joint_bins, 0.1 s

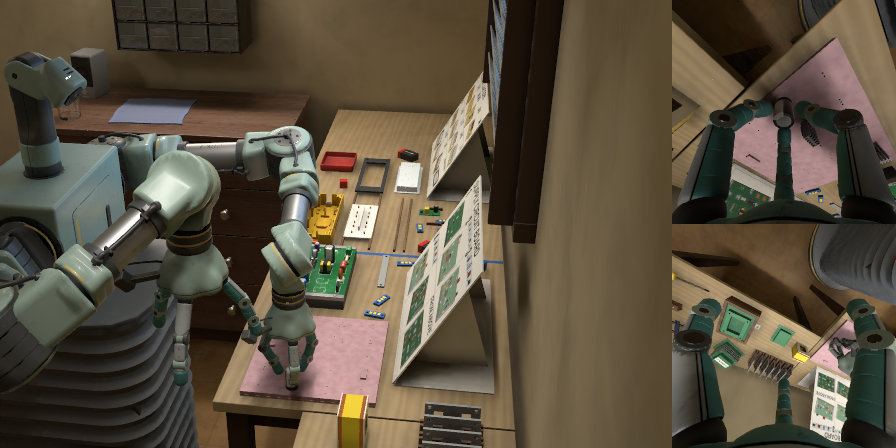R joints 119 60 -85 111 -123 146 89, 386 -320 318, 0 0 -100, 0 100 0, 142, tips 0 -82 147, 71 41 147, -71 41 147. L joints 96 10 -109 99 -112 85 -128, 450 -11 40, 0 0 -100, -98 19 0, 32, tips 0 24 147, 20 -12 147, -21 -12 147. Torso joints 292. Base. Camera 708 -1236 984, -12 88 -46, 99 14 0

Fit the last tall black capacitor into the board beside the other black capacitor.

128 128 128 128 128 128 128 255 128 128 128 128 128 128 128 128 128 128 128 128 128 128 128 128 35 128 128 128 128 128 128 128 128 128 128 128 128 128
